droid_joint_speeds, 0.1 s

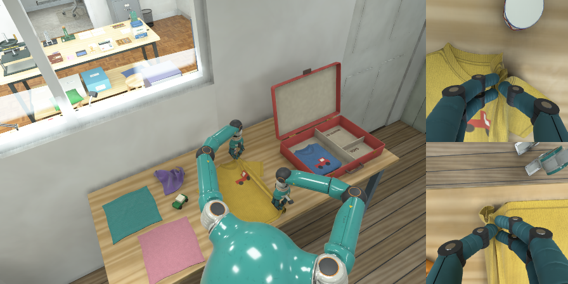R joints 121 29 -82 98 -84 82 123, 416 75 71, 1 0 -100, -87 48 -1, 0, tips 0 -8 145, 12 5 146, -12 5 147. L joints 107 70 -88 53 -76 84 -24, 623 448 66, -1 1 -100, 87 -49 -1, 0, tips 0 10 145, 12 -5 147, -12 -5 146. Torso joints 396. Base. Camera -453 -215 1334, 59 45 -67, 54 -83 -9

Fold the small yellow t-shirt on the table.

[0.07, -0.05, 0.06, 0.04, 0.06, 0.05, 0.12, 1.00, 0.000, 0.000, 0.000, 0.000, 0.000, 0.000, 0.000, 0.000, 0.000, 0.05, 0.20, 0.01, 0.24, -0.01, 0.05, 0.06, 1.00, 0.000, 0.000, 0.000, 0.000, 0.000, 0.000, 0.000, 0.000, 0.000, 0.000, 0.000, 0.000, 0.00]
